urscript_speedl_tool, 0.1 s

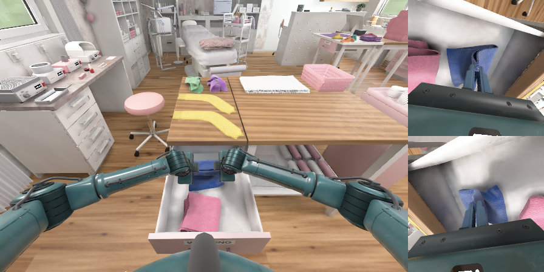R 73 553 437, -10 85 52, 1 52 -85, 5. L -52 551 424, 14 85 51, -1 -51 86, 8. Base. Head 0 40. Camera 1281, 0 64 77, 100 0 0

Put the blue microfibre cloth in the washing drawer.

speedl(in_tool([0.005, 0.047, 0.038, -0.08, -0.01, 0.00]), a=5) # right
rq_move(255) # right
speedl(in_tool([0.009, -0.054, 0.034, 0.08, 0.00, -0.01]), a=5) # left
rq_move(237) # left
set_base([0.000, 0.000, 0.00])
set_head([0.00, 0.00])
